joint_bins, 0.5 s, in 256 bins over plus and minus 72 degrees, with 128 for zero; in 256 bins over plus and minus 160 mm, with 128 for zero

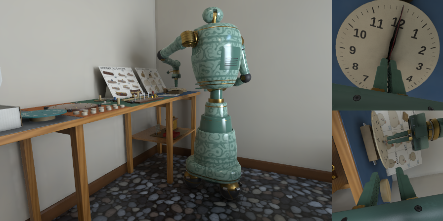R joints -13 12 -15 102 113 -36 -1, 394 -69 875, 67 74 -6, 5 4 100, 30. L joints 77 21 -93 78 103 -92 -57, 506 102 883, 0 0 -100, 59 -81 0, 4. Torso joints 378. Base. Camera -1364 1101 983, 89 -42 -17, -43 -90 -2

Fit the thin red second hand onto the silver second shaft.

128 128 128 128 128 128 128 71 127 128 128 127 127 129 127 0 128 128 128 128
